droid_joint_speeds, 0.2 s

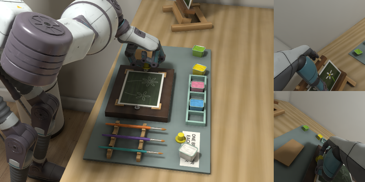R joints 97 31 -110 124 -157 78 -80, 556 30 43, 5 1 -100, 99 14 6, 3, tips 24 41 129, 29 73 133, 9 56 78. L joints 35 44 11 116 45 -93 11, 631 471 226, 0 0 -100, -100 0 0, 119, tips 21 13 152, 30 -130 154, 6 -130 154. Torso joints 492. Camera 833 -976 781, -23 74 -63, 96 29 -1

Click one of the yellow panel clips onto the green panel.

[0.08, 0.06, 0.06, 0.16, 0.05, 0.08, 0.00, 1.00, 0.000, 0.000, 0.000, 0.000, 0.000, 0.000, 0.000, 0.000, 0.000, -0.06, 0.00, 0.06, 0.09, 0.01, -0.02, 0.02, 0.00, 0.000, 0.000, 0.000, 0.000, 0.000, 0.000, 0.000, 0.000, 0.000, 0.003]
